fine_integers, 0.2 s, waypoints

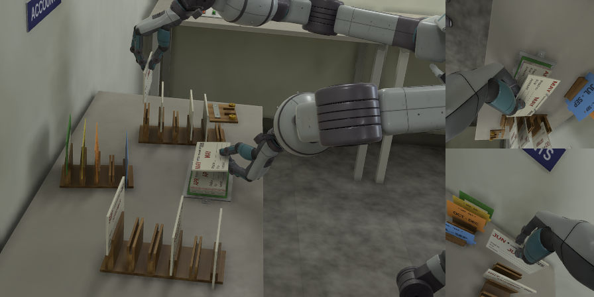R 962 -265 250, 8 2 -100, 99 11 8, 0, tips 20 48 152, 32 67 154, 3 65 153. L 712 -51 80, 78 -61 -16, 16 -5 99, 0, tips 22 -47 152, 31 -65 155, 6 -67 154. Base. Camera 710 1671 907, 1 -91 -42, -100 -5 8
96232,-26549,25048,20550,23080,1053,0,1991,4754,15210,3161,6719,15425,281,6460,15329,71245,-5060,7981,15657,8264,6161,0,2187,-4742,15245,3051,-6535,15460,630,-6700,15388,0,0,0

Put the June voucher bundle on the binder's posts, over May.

96163,-26535,25137,20549,23079,1067,0,2275,8059,13662,2929,4945,14646,716,4914,14464,71039,-5365,8074,15662,8246,6153,0,2730,-8148,13639,2896,-4034,14240,678,-5517,14780,-9,12,-3
